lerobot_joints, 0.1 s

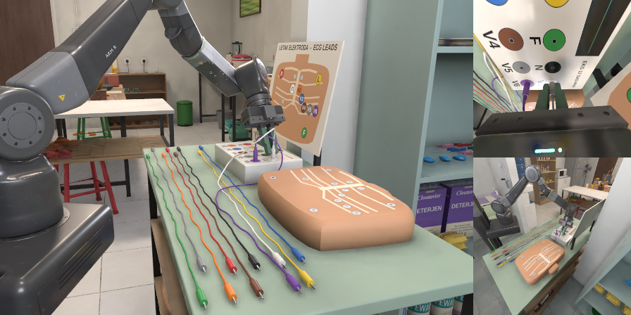R joints 31 61 61 -27 75 128, 494 -441 79, -42 -27 -87, 54 -84 -1, 10. Torso joints 444. Camera -551 -450 342, 96 9 -26, 10 -100 0
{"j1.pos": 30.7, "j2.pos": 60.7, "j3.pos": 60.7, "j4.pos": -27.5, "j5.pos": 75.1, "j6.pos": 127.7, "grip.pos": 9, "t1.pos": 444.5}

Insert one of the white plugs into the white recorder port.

{"j1.pos": 30.8, "j2.pos": 60.6, "j3.pos": 60.7, "j4.pos": -27.4, "j5.pos": 75.2, "j6.pos": 127.6, "grip.pos": 22, "t1.pos": 444.9}
